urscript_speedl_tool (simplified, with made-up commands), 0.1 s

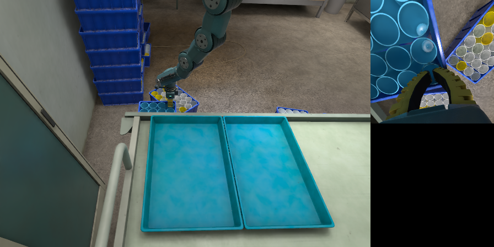R -50 997 1021, 0 100 0, -5 0 100, 9. Base. Camera 1299, 4 76 65, 100 -5 0

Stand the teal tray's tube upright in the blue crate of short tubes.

speedl(in_tool([-0.004, 0.008, 0.000, 0.00, 0.00, 0.00]), a=5)
rq_move(248)
set_base([0.000, 0.000, 0.00])
